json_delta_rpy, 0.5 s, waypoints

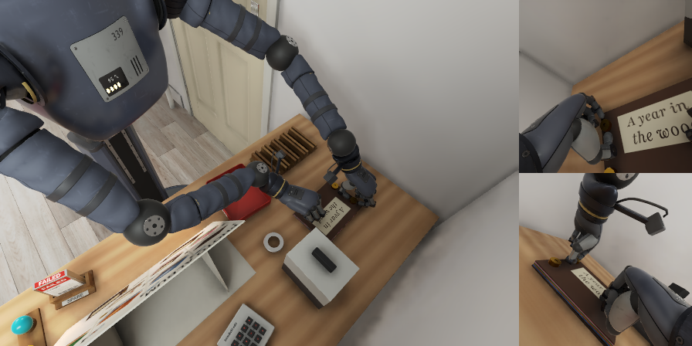R 571 122 21, 52 5 -85, 85 6 52, 0, tips 21 44 80, 17 51 125, 6 44 75, -10 40 66, -22 39 60. L 652 226 13, 0 0 -100, -100 5 0, 17, tips 17 -25 107, 17 -69 107, 7 -44 74, -10 -41 65, -22 -40 58. Base. Camera 575 -278 743, -25 51 -82, 87 49 3

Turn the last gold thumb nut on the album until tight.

{"right": {"position": {"x": -0.1, "y": -3.9, "z": -17.4}, "rotation": {"roll": -0.7, "pitch": 1.5, "yaw": -0.2}, "thumb": {"thumb_x": -0.1, "thumb_y": 0.5, "thumb_z": -0.1}, "index": {"index_x": 0.1, "index_y": -5.2, "index_z": -2.0}, "middle": {"middle_x": 0.3, "middle_y": 0.0, "middle_z": -0.3}, "ring": {"ring_x": 0.0, "ring_y": -0.3, "ring_z": 0.0}, "little": {"little_x": 0.0, "little_y": 0.0, "little_z": -0.1}}, "left": {"position": {"x": 1.4, "y": -0.2, "z": -2.2}, "rotation": {"roll": 0.0, "pitch": -0.2, "yaw": 57.3}, "thumb": {"thumb_x": 0.0, "thumb_y": 0.5, "thumb_z": 0.1}, "index": {"index_x": 0.0, "index_y": -0.1, "index_z": -0.1}, "middle": {"middle_x": 0.0, "middle_y": 0.0, "middle_z": 0.1}, "ring": {"ring_x": 0.0, "ring_y": -0.1, "ring_z": 0.8}, "little": {"little_x": 0.8, "little_y": 0.6, "little_z": 1.3}}}
